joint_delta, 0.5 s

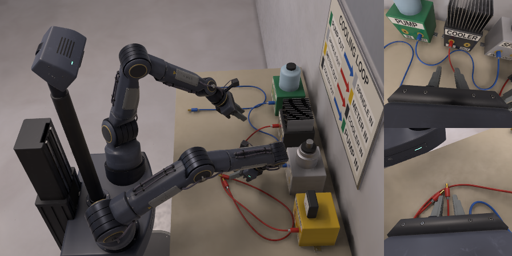R joints -26 76 -14 41 24 102 43, 488 79 46, -62 25 -74, 37 93 0, 22. L joints -48 28 -68 113 -129 -14 -52, 534 300 136, 64 9 -76, 13 -99 0, 32. Torso joints 488. Base. Camera 405 -969 1386, -4 69 -72, 100 -1 -6

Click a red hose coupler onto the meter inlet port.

R479494488581515432480501 B500500500
